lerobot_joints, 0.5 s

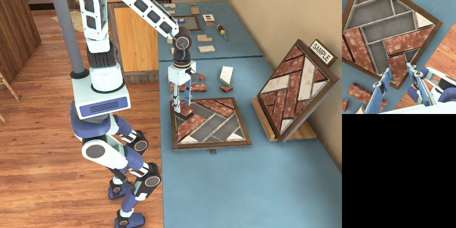R joints -80 -18 -114 129 -24 45 43, 293 -227 929, 0 0 -100, -88 -48 0, 51. Torso joints 321. Base. Camera -28 -1061 1609, 24 74 -63, 94 -33 -3
{"j1.pos": -79.9, "j2.pos": -18.5, "j3.pos": -114.1, "j4.pos": 129.5, "j5.pos": -23.9, "j6.pos": 45.1, "j7.pos": 43.2, "grip.pos": 37, "t1.pos": 321.0, "forward.pos": 0.0, "left.pos": 0.0, "turn_left.pos": 0.0}

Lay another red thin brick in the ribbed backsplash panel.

{"j1.pos": -83.9, "j2.pos": -21.3, "j3.pos": -118.1, "j4.pos": 130.7, "j5.pos": -28.1, "j6.pos": 42.3, "j7.pos": 47.3, "grip.pos": 29, "t1.pos": 321.0, "forward.pos": 0.0, "left.pos": -0.2, "turn_left.pos": 0.0}
